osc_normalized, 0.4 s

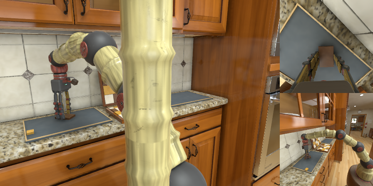R 753 -135 35, 0 0 -100, 42 -91 0, 54. Base. Camera -121 322 351, 61 -76 -23, -78 -63 -2

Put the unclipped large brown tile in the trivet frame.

[-0.054, 0.036, 0.140, 0.007, -0.006, 0.028, 0.25, 0.000, 0.000, 0.000]
